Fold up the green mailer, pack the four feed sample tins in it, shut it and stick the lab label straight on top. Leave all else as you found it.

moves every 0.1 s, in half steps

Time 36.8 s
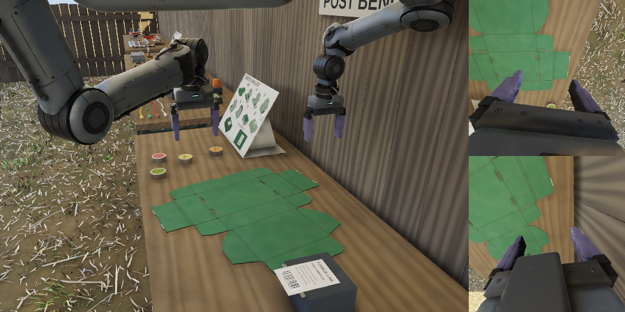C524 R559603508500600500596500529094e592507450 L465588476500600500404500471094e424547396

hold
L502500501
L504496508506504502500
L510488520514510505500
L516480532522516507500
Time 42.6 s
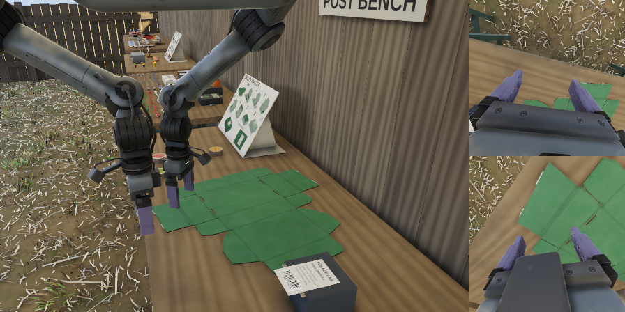C524 R452637478500600500528500596094e506518469 L438621425500600500465500594094e374511431

L491510483500514500460
L483522467500528500460e486510482
L479526459500532500460e480518470
L479526459500534500500e475520466
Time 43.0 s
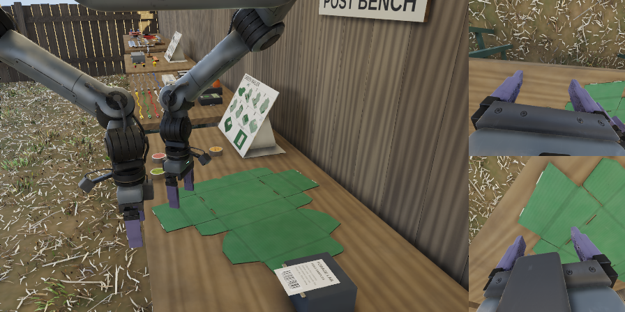C524 R452637478500600500528500596094e506517468 L435626418500600500485500599085e372513427

L479524461500534500460e477520465
R502498501 L479524461500532500460e478516466
L480526460500532500460e480514467
R500500500499500502500 L479526461501534498460e480514467
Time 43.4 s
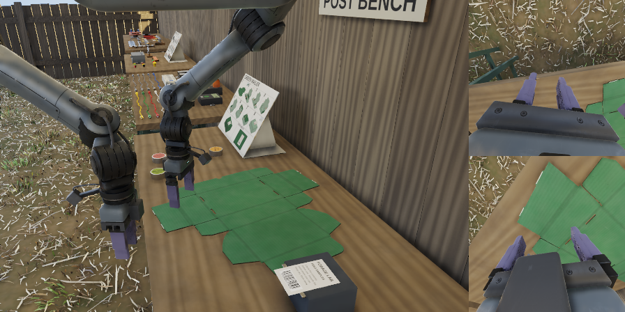C524 R452637478500600500528500596094e506517469 L431631411500600500507500600042e367517420

L479526461501534498460e481512468
L481522463500530500500e485512471
L488514476500520500500e492506481
hold
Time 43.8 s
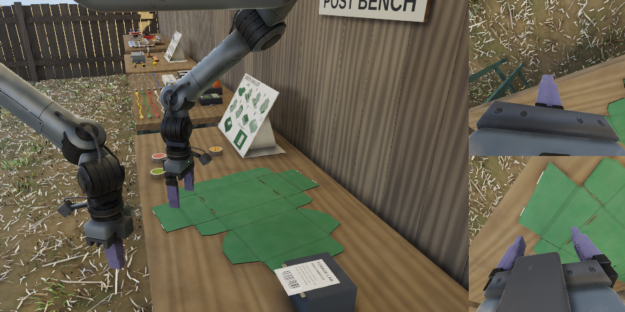C524 R452637478500600500528501596094e507517469 L427635403500600500528500596000e364519414

hold
hold
hold
hold
B501500497
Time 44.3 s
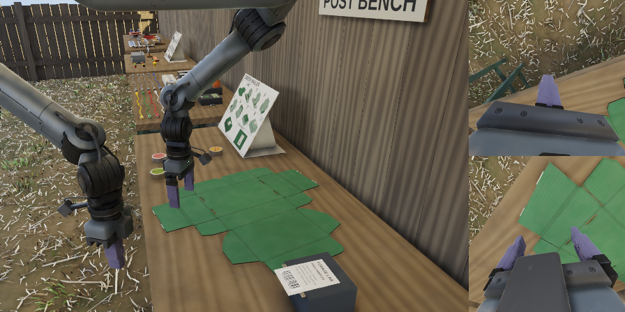C524 R452637478500600500528501596094e507517469 L427635403500600500528500596000e364519414

B503500490
B506500479
B509500467
B512500456
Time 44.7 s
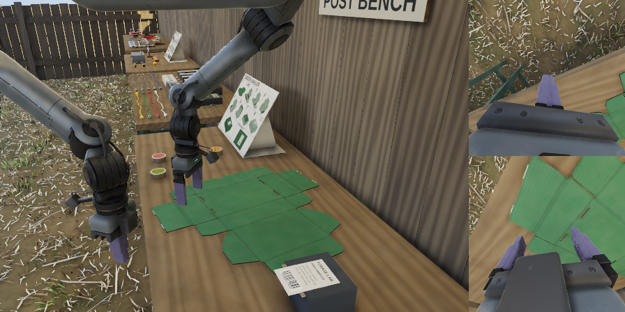C524 R459637482500600500536500593094e511517469 L428635410500600500536500593000e365519423

B514500447
B516500439
B518500433
B520499428
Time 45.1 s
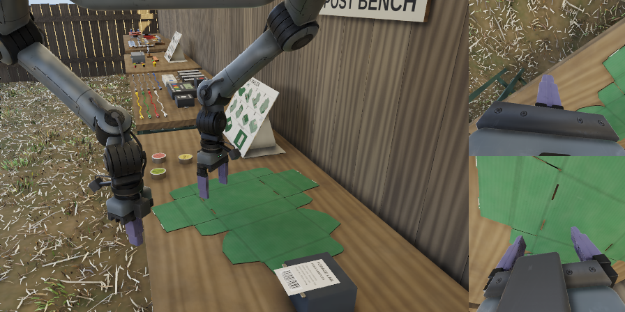C524 R475637490499600500551501586094e526517468 L432635424500600500550500586000e373519449

B521499425
B521499423
B521500423
B520500425
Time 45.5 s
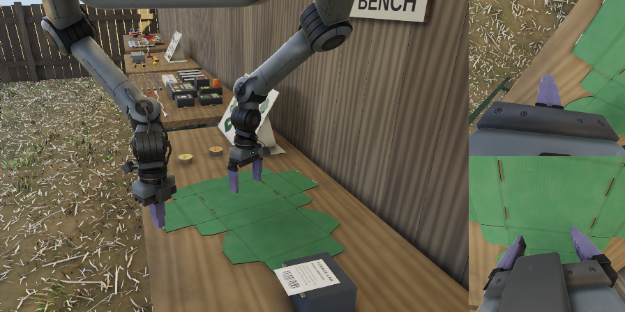C524 R502637497499600500571501570094e543517463 L443635444500600500571500570000e391519480

B519499429
B518499435
R501500498 B516500442
B513500450
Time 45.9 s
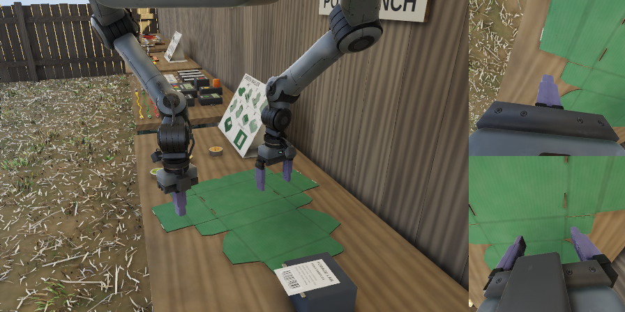C524 R521637497499600500582500557094e557517455 L454635455500600500582500557000e411519503

B511500459
B508500469
B504501481
B501501492
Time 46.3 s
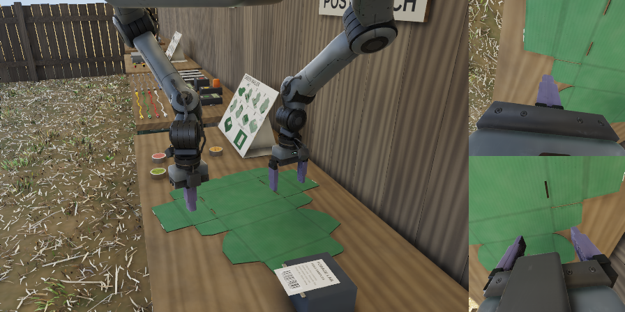C524 R531637495499600500588501548094e563517450 L461635461500600500588500548000e423519512

hold
hold
hold
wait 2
R500510500e500510500 L500510500e500510500
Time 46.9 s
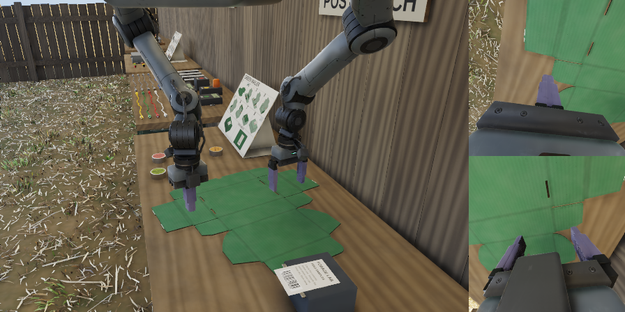C524 R531637495499600500588501548094e563517450 L460635460500600500588500548000e423519512

R500524500e500524500 L500524500e500524500
R498536499e500536500 L498536499e500536500
R500536500e503538500 L500536500e499538502
R500526500e503528500 L500526500e499528502
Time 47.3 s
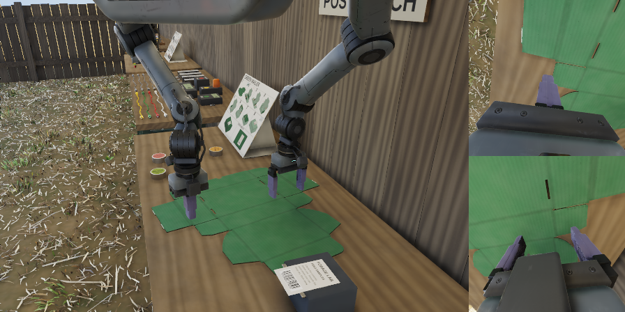C524 R531644495499600500588501548094e563524450 L460642460500600500588500548000e423526512

hold
hold
hold
hold
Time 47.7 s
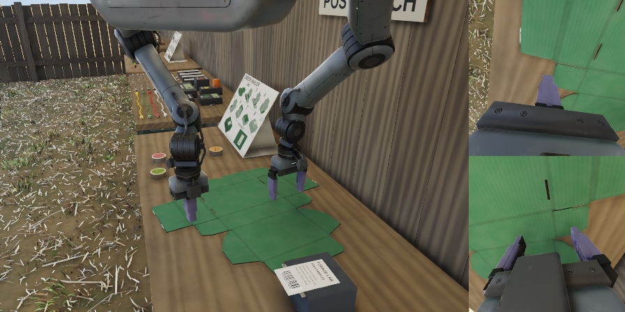C524 R531645495499600500588501548094e563526450 L460644460500600500588500548000e423527512

R500502500
hold
R501502498 L503502500e495504496
R503500500 L504502501e492508494
R503500500 L503500500e492504497
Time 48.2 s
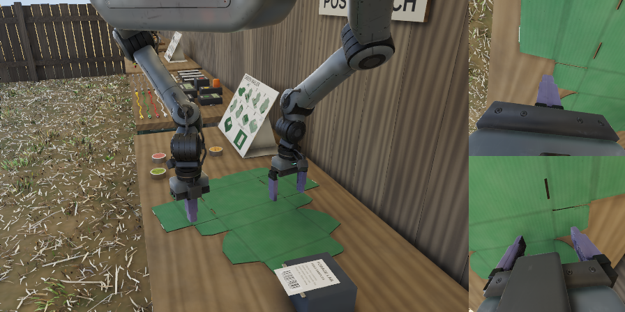C524 R531645495499600500588501548094e563526450 L461644460500600500588500548000e422528512

hold
hold
R498506499 L500504500
R500526497 L500518500e491514488
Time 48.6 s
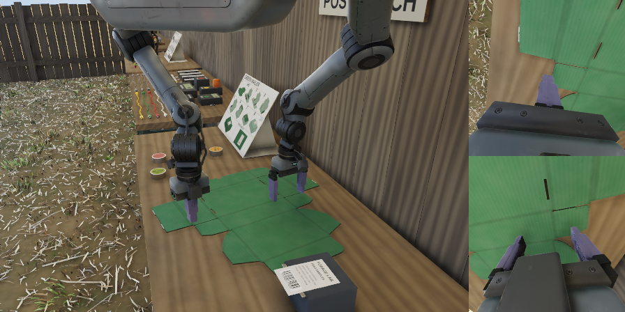C524 R531646495499600500588500548094e563526450 L461644460500600500588500548000e422529511

R500548497 L498532499e486524479
R498550496 L497534498e493520480
R497536500501500498500 L498528499
R502518501 L502516501
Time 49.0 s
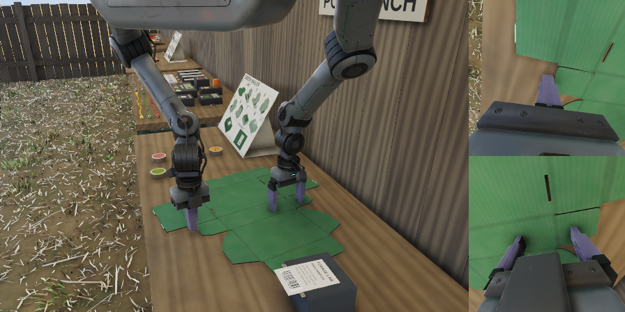C524 R531654495500600500588500548093e554530449 L460651460500600500588500548000e420532508

hold
hold
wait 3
L497498500
hold
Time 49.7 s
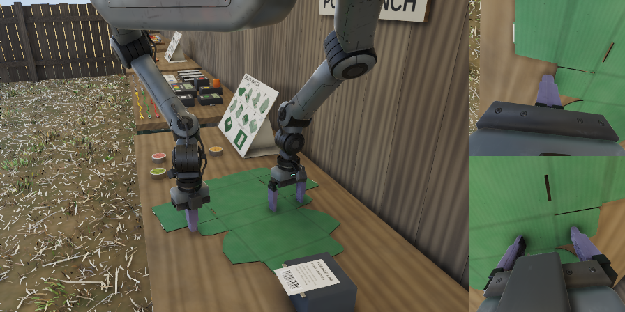C524 R531654495500600500588500548093e554531449 L461651460500600500588500548000e420533507

L499498502
hold
hold
L499516502e494512488
L500530503e490522480
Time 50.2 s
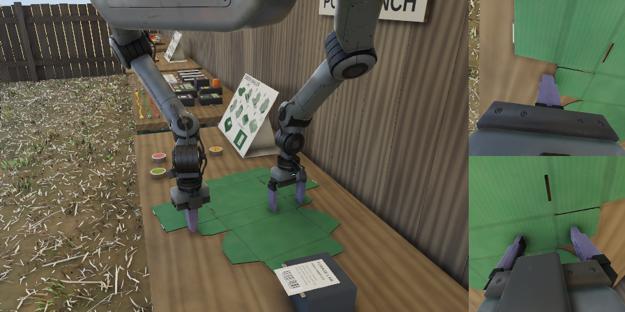C524 R531654495500600500588500548093e554531449 L461651460500600500588500548000e420534507

L502522501e495516484
L506504505e502506494
L510502507
L516502509500500500500
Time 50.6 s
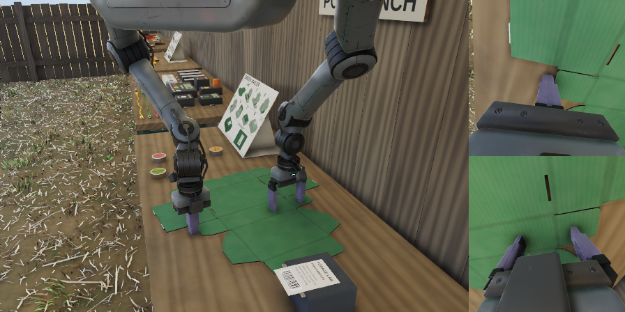C524 R531654495500600500588500548093e554531449 L461655460500600500588501548000e419535505

L516500509
L512496507501500498500
L506486505
L509474504
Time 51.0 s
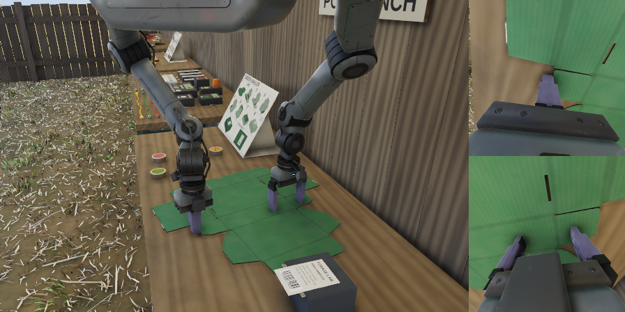C524 R531654495500600500588500548094e554531449 L462654461499600500588501548000e419535505

L512464507
L516458509
L525452514
L534450518
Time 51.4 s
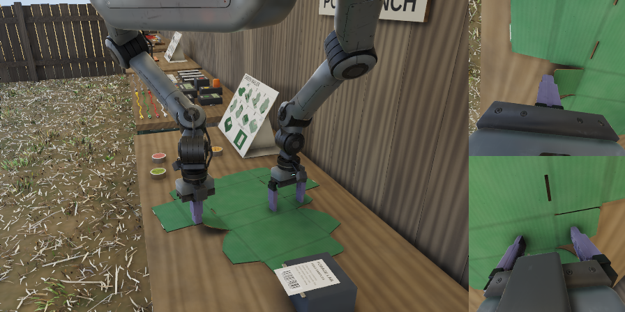C524 R531654495500600500588500548094e554531449 L464646462499600500588501548000e418532508

L546454525
L557464531
L569480538e547492511
L576498542
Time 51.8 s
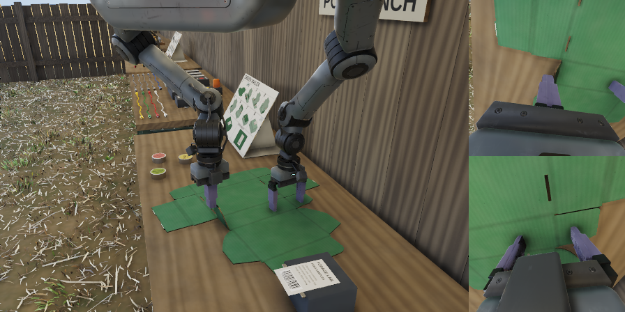C524 R531654495500600500588500548094e554531449 L474637467499600500588501548000e424530510

L573516540
L565534537
L552546527
L539552522
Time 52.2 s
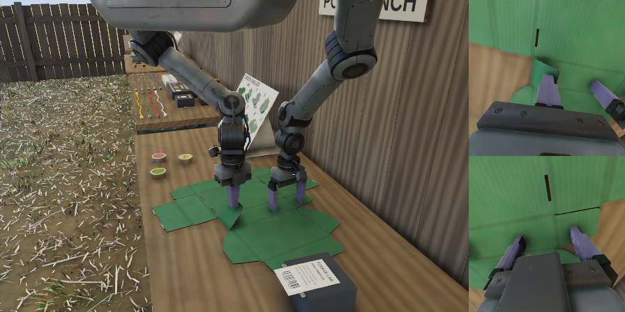C524 R531654495500600500588500548094e554531449 L489642476500600500588500548000e436532508

L523550513
L510536507500500500540
L488492496501500498540
L469450484501500498540e467480527
